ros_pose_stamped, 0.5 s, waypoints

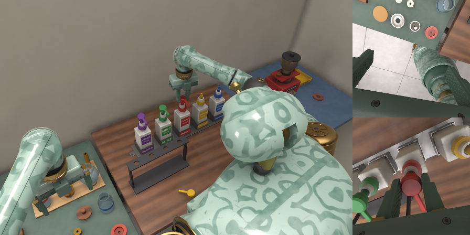R 614 -236 217, 0 1 -100, -30 -95 -1, 30. L 389 339 329, 0 0 -100, -1 -100 0, 110. Base. Camera -65 345 993, 55 -44 -71, -61 -79 2
right_pose: {position: {x: 0.6144, y: -0.2358, z: 0.2171}, orientation: {x: -0.988, y: 0.152, z: 0.001, w: 0.004}}
right_gripper: {position: 0.0299}
left_pose: {position: {x: 0.3886, y: 0.3389, z: 0.3286}, orientation: {x: 1.000, y: -0.004, z: -0.002, w: 0.002}}
left_gripper: {position: 0.1100}
base: {forward: 0.0000, left: 0.0000, turn_left: 0.000}

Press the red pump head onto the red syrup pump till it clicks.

right_pose: {position: {x: 0.6147, y: -0.2358, z: 0.2086}, orientation: {x: -0.988, y: 0.152, z: 0.001, w: 0.004}}
right_gripper: {position: 0.0219}
left_pose: {position: {x: 0.3882, y: 0.3391, z: 0.3285}, orientation: {x: 1.000, y: -0.004, z: -0.002, w: 0.002}}
